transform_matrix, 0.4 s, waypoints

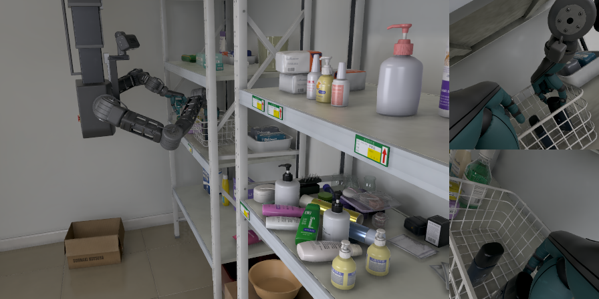R 624 -66 125, 6 7 -100, 86 51 9, 23, tips 15 21 125, 15 72 126, 6 45 63, -10 43 56. L 480 32 200, 30 -14 -94, -94 14 -32, 38, tips 15 -10 125, 15 -83 125, 6 -43 74, -10 -40 66. Base. Camera -96 -2176 637, 34 90 -29, 93 -36 -2
right matrix: -0.512 0.857 0.063 0.624 0.859 0.507 0.072 -0.066 0.029 0.091 -0.995 0.125; gripper: 0.023; thumb: 0.015 0.021 0.125; index: 0.015 0.072 0.126; middle: 0.006 0.045 0.063; ring: -0.010 0.043 0.056
left matrix: -0.178 -0.937 0.300 0.480 -0.980 0.141 -0.142 0.032 0.091 -0.319 -0.943 0.200; gripper: 0.038; thumb: 0.015 -0.010 0.125; index: 0.015 -0.083 0.125; middle: 0.006 -0.043 0.074; ring: -0.010 -0.040 0.066
base: 0.000 0.000 0.000

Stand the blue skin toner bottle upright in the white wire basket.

right matrix: -0.503 0.864 -0.004 0.624 0.864 0.503 0.020 -0.066 0.019 0.007 -1.000 0.117; gripper: 0.008; thumb: 0.016 0.033 0.122; index: 0.017 0.061 0.123; middle: 0.006 0.045 0.064
left matrix: -0.179 -0.937 0.299 0.481 -0.980 0.141 -0.142 0.032 0.091 -0.318 -0.944 0.200; gripper: 0.039; index: 0.015 -0.084 0.125
